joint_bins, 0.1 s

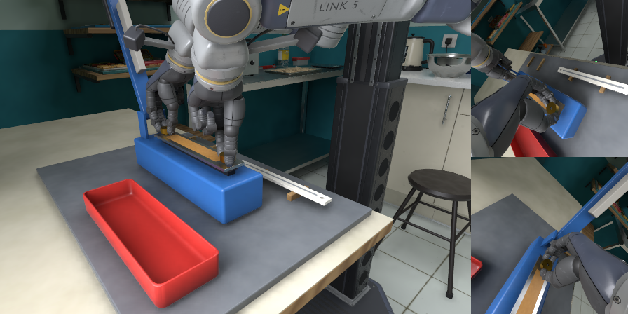R joints -64 62 78 68 -97 -87 86, 504 -100 113, 0 0 -100, 6 -100 0, 17, tips 16 30 124, 24 62 125, 6 63 125, -10 42 56, -22 41 51. L joints 27 66 -79 58 101 -88 -93, 501 100 113, 0 1 -100, 51 86 1, 17, tips 15 -29 124, 24 -61 125, 6 -62 125, -10 -42 56, -22 -42 51. Torso joints 715. Base. Camera 773 451 286, -59 -72 -38, -77 64 -1

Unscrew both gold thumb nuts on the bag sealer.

116 120 134 149 148 150 82 6 128 130 127 128 126 127 128 128 128 128 128 128 128 128 128 144 123 122 151 115 151 171 6 129 127 128 128 128 128 128 128 128 128 128 128 128 128 128 128 128 128 128
